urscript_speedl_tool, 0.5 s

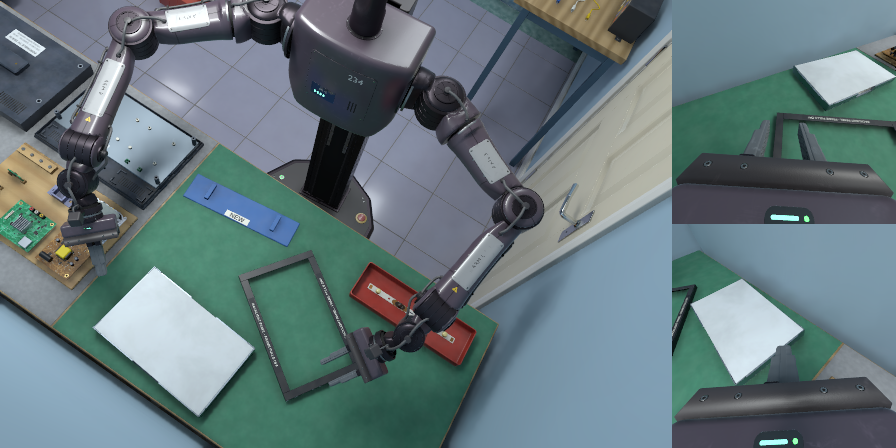R -342 1209 382, 22 61 -76, -96 0 -27, 0. L 191 1204 167, -75 58 -32, -39 0 92, 40. Base. Camera 1331, 15 90 40, 99 -17 0

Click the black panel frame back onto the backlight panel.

speedl(in_tool([-0.050, -0.007, 0.054, 0.01, 0.00, -0.01]), a=5) # right
rq_move(255) # right
speedl(in_tool([-0.075, -0.008, 0.042, 0.00, 0.00, 0.00]), a=5) # left
rq_move(163) # left
set_base([0.000, 0.001, -0.001])
